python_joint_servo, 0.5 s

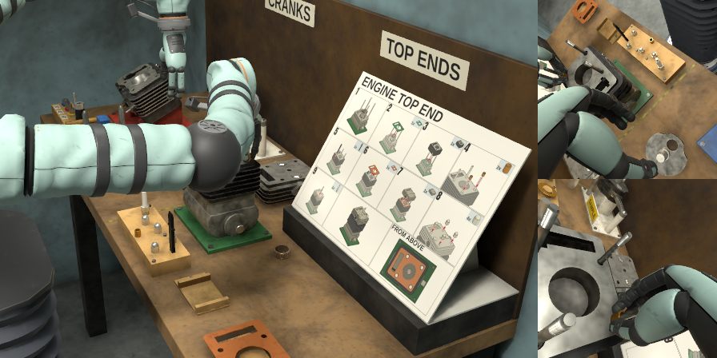R joints 86 25 -65 74 81 -70 48, 587 67 953, 0 0 -100, 77 64 0, 4, tips 13 32 104, 21 48 105, 6 48 105. L joints 100 72 -88 85 -94 97 91, 517 305 1032, -2 44 -90, 2 90 44, 48, tips 13 -9 105, 20 -70 105, 5 -70 105. Torso joints 238. Base. Camera 71 -991 1477, 42 79 -44, 89 -46 2
right.servo_j([1.492, 0.436, -1.142, 1.297, 1.422, -1.218, 0.845])
right.gripper.move(0.004)
right.move_thumb(0.013, 0.032, 0.104)
right.move_index(0.021, 0.048, 0.105)
right.move_middle(0.006, 0.048, 0.105)
left.servo_j([1.751, 1.265, -1.536, 1.492, -1.636, 1.695, 1.592])
left.gripper.move(0.048)
left.move_thumb(0.013, -0.009, 0.105)
left.move_index(0.020, -0.070, 0.105)
left.move_middle(0.005, -0.070, 0.105)
torso.move(0.238)
base.move(0.000, 0.000, 0.000)

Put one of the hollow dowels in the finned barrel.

right.servo_j([1.503, 0.429, -1.144, 1.290, 1.428, -1.231, 0.847])
right.gripper.move(0.000)
right.move_thumb(0.014, 0.040, 0.102)
right.move_index(0.019, 0.043, 0.103)
right.move_middle(0.005, 0.046, 0.104)
left.servo_j([1.751, 1.266, -1.535, 1.492, -1.636, 1.695, 1.591])
left.move_thumb(0.012, -0.009, 0.105)
left.move_index(0.020, -0.069, 0.105)
left.move_middle(0.006, -0.070, 0.105)
